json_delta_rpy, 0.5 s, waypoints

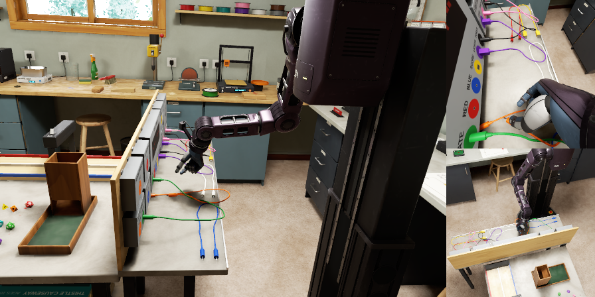R 396 -345 92, 65 18 -74, -43 -72 -55, 11, tips 13 22 104, 13 56 105, 5 36 62, -8 34 55, -18 33 50. Base. Camera 359 706 611, -10 -92 -38, -100 8 6

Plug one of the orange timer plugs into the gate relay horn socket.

{"arm": {"position": {"x": 10.5, "y": 12.1, "z": -43.6}, "rotation": {"roll": 5.0, "pitch": 10.8, "yaw": -4.9}, "thumb": {"thumb_x": 0.2, "thumb_y": -0.3, "thumb_z": 0.0}, "index": {"index_x": -0.5, "index_y": 0.3, "index_z": -0.1}, "middle": {"middle_x": 0.0, "middle_y": 0.1, "middle_z": 0.2}, "ring": {"ring_x": 0.0, "ring_y": -0.1, "ring_z": 0.0}, "little": {"little_x": 0.4, "little_y": 0.0, "little_z": -0.4}}, "base": {"forward": 0.1, "left": 0.0, "turn_left": 0.0}}
